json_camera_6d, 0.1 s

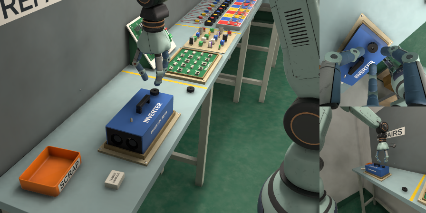R -16 -87 1002, 1 84 55, 98 12 -19, 37, tips 0 -27 147, 23 13 147, -23 13 146. Base. Camera 613, 0 -84 -54
{"arm": {"position": [-0.016, -0.087, 1.002], "rotation": [0.219, -0.534, 0.817, 0.976, 0.115, -0.187], "gripper": 0.037, "thumb": [0.000, -0.027, 0.147], "index": [0.023, 0.013, 0.147], "middle": [-0.023, 0.013, 0.146]}, "base": [0.000, 0.000, 0.000]}

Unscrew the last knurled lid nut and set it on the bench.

{"arm": {"position": [-0.016, -0.087, 1.002], "rotation": [0.221, -0.532, 0.817, 0.975, 0.117, -0.188], "gripper": 0.037, "thumb": [0.000, -0.027, 0.147], "index": [0.023, 0.013, 0.147], "middle": [-0.023, 0.013, 0.146]}, "base": [0.000, 0.000, 0.000]}
